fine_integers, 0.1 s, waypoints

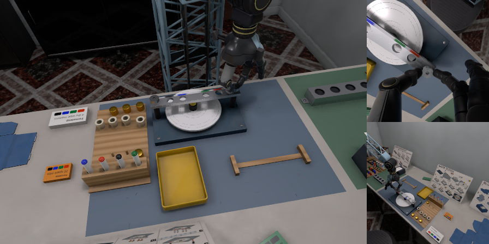R 521 -69 115, -1 0 -100, -40 91 1, 24, tips 0 -26 176, 30 97 176, 0 22 178, -30 95 176. Base. Camera 1010 -391 620, -62 18 -77, 34 94 -6
52055,-6943,11510,6486,-30690,-70,2399,0,-2553,17608,3034,9695,17576,0,2176,17769,-3034,9471,17646,0,0,0

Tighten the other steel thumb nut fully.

52059,-6947,11897,6603,-30660,-67,1033,0,-2556,17610,3034,9658,17594,0,2139,17777,-3034,9486,17654,32,-5,1
